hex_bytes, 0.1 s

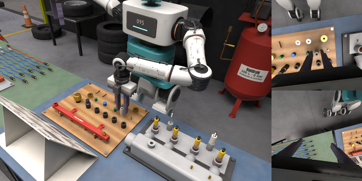R -442 343 1142, 0 100 0, 54 0 -84, 128. L -44 617 676, 0 100 0, 82 0 -57, 34. Base. Camera 651, 2 60 80, 100 -4 0

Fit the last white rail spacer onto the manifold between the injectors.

800800800800800800000800800800800800800FFF800800800
